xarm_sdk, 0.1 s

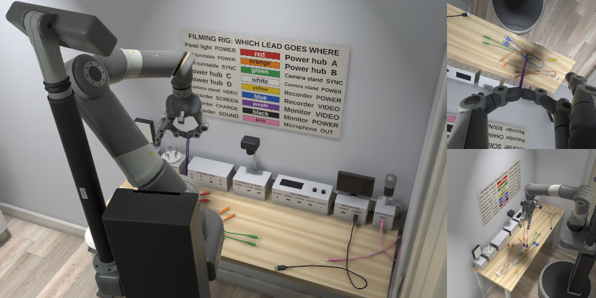R 446 66 423, 8 5 -100, -9 99 4, 0, tips 0 -12 158, 30 95 176, 0 7 160, -30 95 177. Base. Camera -809 -318 1312, 79 17 -59, 16 -99 -6
arm.set_servo_cartesian([446.4, 66.1, 423.3, 177.6, 4.9, -174.9])
arm.set_gripper_position(0)
arm.move_thumb(0.0, -12.5, 157.9)
arm.move_index(30.3, 94.9, 176.5)
arm.move_middle(0.0, 7.4, 160.2)
arm.move_ring(-30.3, 94.8, 176.5)
base.move(0.0, 0.0, 0.0)

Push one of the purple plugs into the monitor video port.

arm.set_servo_cartesian([458.3, 5.0, 431.0, 178.2, 5.0, -180.6])
arm.move_thumb(0.0, -9.0, 155.7)
arm.move_index(30.3, 95.3, 176.1)
arm.move_middle(0.0, 1.5, 156.7)
arm.move_ring(-30.3, 95.2, 176.2)
